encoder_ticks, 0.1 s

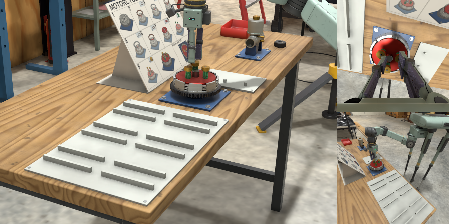R joints 23 106 -76 91 -73 103 37, 691 220 124, 0 0 -100, 59 -81 0, 30. Torso joints 617. Base. Camera -447 1326 626, 69 -61 -40, -66 -75 2
2307,3257,1186,3087,1219,3224,2464,30,617,0,0,2048

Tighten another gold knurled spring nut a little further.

2324,3257,1184,3089,1219,3222,2138,30,619,0,0,2048
